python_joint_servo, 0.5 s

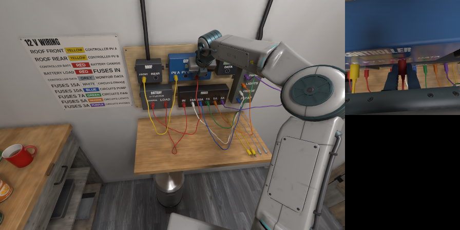R joints 16 38 60 77 134 -54 -154, 690 228 1201, 50 19 -85, 36 -93 0, 15. Torso joints 561. Base. Head 15 43. Camera 1 170 1578, 71 18 -68, 25 -97 0
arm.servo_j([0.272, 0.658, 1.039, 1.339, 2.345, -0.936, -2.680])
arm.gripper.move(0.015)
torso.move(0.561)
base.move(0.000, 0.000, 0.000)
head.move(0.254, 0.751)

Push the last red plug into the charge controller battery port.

arm.servo_j([0.284, 0.647, 1.050, 1.350, 2.354, -0.943, -2.681])
arm.gripper.move(0.000)
base.move(0.001, 0.000, 0.001)
